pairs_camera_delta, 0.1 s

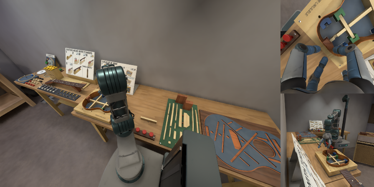R -199 56 782, 0 73 68, 25 -66 71, 115, tips 0 -41 157, 37 0 157, 0 93 158, -10 0 157. Base. Head -69 43. Camera 694, 0 -73 -68

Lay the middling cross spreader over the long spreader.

position x=+38 y=+2 z=-2 rotation rx=+0.0 ry=+3.6 rz=+3.4 grip=-1 thumb thumb_x=+0 thumb_y=+1 thumb_z=+0 index index_x=+0 index_y=+0 index_z=+0 middle middle_x=+0 middle_y=-1 middle_z=+0 ring ring_x=+0 ring_y=+0 ring_z=+0 | base forward=+0 left=+0 turn_left=+0.0 | head pan=+0.1 tilt=+0.0
